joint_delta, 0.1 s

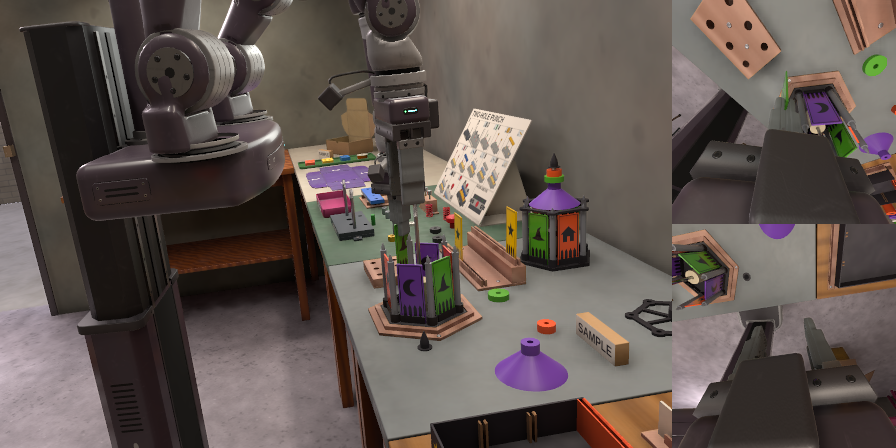R joints 8 2 33 119 0 26 -17, 333 -229 296, 0 0 -100, 14 -99 0, 52. L joints -13 33 39 104 -2 4 63, 356 124 137, 0 0 -100, 75 -66 0, 1. Torso joints 856. Base. Camera 250 -988 475, -2 96 -27, 99 -1 -11

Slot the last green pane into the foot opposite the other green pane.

R501493500499502508498500 L425481511521484487508499 T496 B500500500
